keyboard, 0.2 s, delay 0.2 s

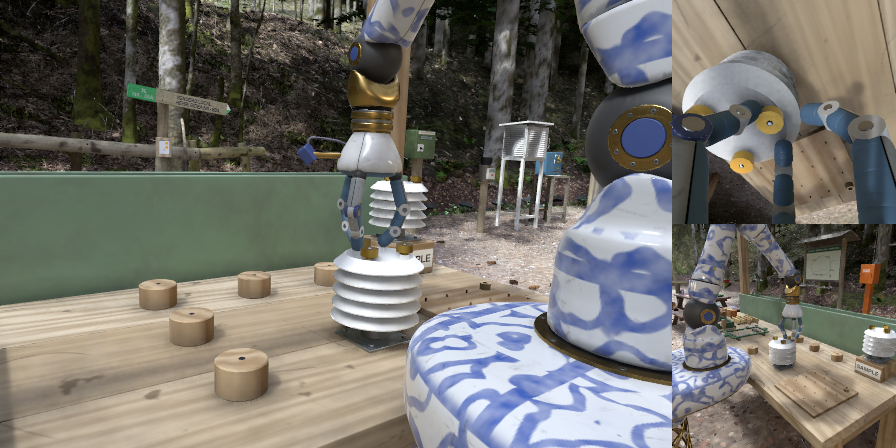R 49 128 697, 0 100 0, 41 0 91, 38, tips 0 -31 148, 22 12 147, -22 12 147. Camera 266, 1 16 99, 100 -4 0

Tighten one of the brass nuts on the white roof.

> d1 s1 e8 x16 thumb 0 2 0
